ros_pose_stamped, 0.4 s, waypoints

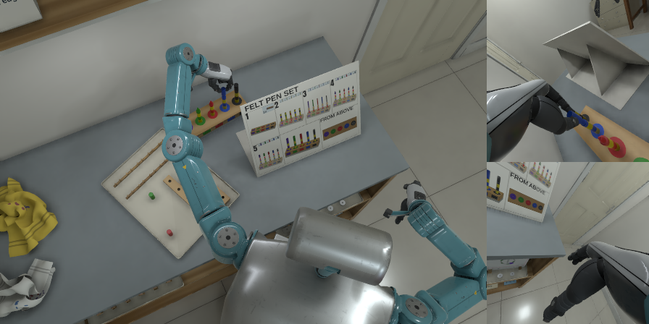R 463 -193 137, 0 1 -100, 100 0 0, 96, tips 15 -12 123, 21 106 124, 4 106 125. L 602 485 169, 2 -6 -100, -57 82 -6, 2, tips 16 -35 124, 16 -60 125, 7 -45 63. Base. Camera -74 121 1384, 35 15 -93, 40 -92 0
right_pose: {position: {x: 0.4634, y: -0.1929, z: 0.1370}, orientation: {x: -0.707, y: -0.707, z: -0.002, w: 0.002}}
right_gripper: {position: 0.0960}
right_thumb: {thumb_x: 0.0150, thumb_y: -0.0120, thumb_z: 0.1231}
right_index: {index_x: 0.0212, index_y: 0.1056, index_z: 0.1243}
right_middle: {middle_x: 0.0040, middle_y: 0.1063, middle_z: 0.1253}
left_pose: {position: {x: 0.6020, y: 0.4853, z: 0.1693}, orientation: {x: 0.299, y: -0.954, z: 0.033, w: 0.001}}
left_gripper: {position: 0.0020}
left_thumb: {thumb_x: 0.0159, thumb_y: -0.0355, thumb_z: 0.1242}
left_index: {index_x: 0.0157, index_y: -0.0603, index_z: 0.1252}
left_middle: {middle_x: 0.0068, middle_y: -0.0445, middle_z: 0.0629}
base: {forward: 0.0000, left: 0.0000, turn_left: 0.000}

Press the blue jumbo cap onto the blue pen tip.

right_pose: {position: {x: 0.4633, y: -0.1929, z: 0.1372}, orientation: {x: -0.707, y: -0.707, z: 0.000, w: 0.000}}
left_pose: {position: {x: 0.6020, y: 0.4853, z: 0.1593}, orientation: {x: 0.299, y: -0.954, z: 0.031, w: -0.001}}
left_gripper: {position: 0.0000}
left_thumb: {thumb_x: 0.0162, thumb_y: -0.0525, thumb_z: 0.1182}
left_index: {index_x: 0.0189, index_y: -0.0433, index_z: 0.1187}
left_middle: {middle_x: 0.0068, middle_y: -0.0446, middle_z: 0.0630}
base: {forward: 0.0001, left: -0.0001, turn_left: -0.001}
